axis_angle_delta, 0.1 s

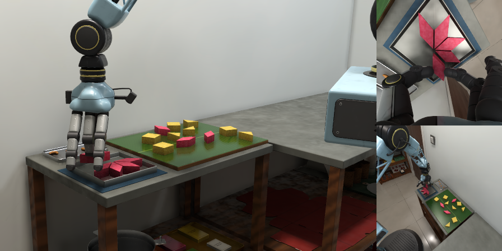R 731 29 835, -1 3 -100, -40 92 3, 21, tips 0 -24 158, 30 110 168, 0 20 160, -30 109 168. Camera 99 906 1174, 39 -89 -24, -91 -41 2

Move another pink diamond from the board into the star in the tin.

position: 0.0 0.0 -0.7; rotation: 0.55 -0.84 0.01 0.1; gripper: 0.7; thumb: 0.0 0.5 -0.3; index: 0.0 0.0 0.0; middle: 0.0 -0.9 -0.4; ring: 0.0 0.0 0.0
